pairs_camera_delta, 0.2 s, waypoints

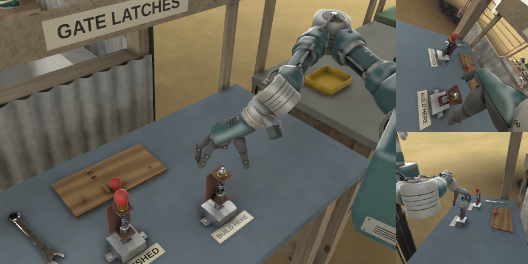R 63 78 974, -5 79 61, -100 -6 -1, 96, tips 15 -11 123, 23 103 125, 6 104 125, -10 40 66, -22 39 60. Base. Camera 837, 5 -79 -61

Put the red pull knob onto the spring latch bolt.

position x=-12 y=-17 z=-9 rotation rx=+0.2 ry=-0.9 rz=-0.7 grip=-17 thumb thumb_x=+0 thumb_y=+11 thumb_z=+1 index index_x=+0 index_y=-11 index_z=+0 middle middle_x=+0 middle_y=-12 middle_z=+0 ring ring_x=+0 ring_y=+0 ring_z=-1 little little_x=+0 little_y=+0 little_z=+0 | base forward=+0 left=+0 turn_left=+0.0
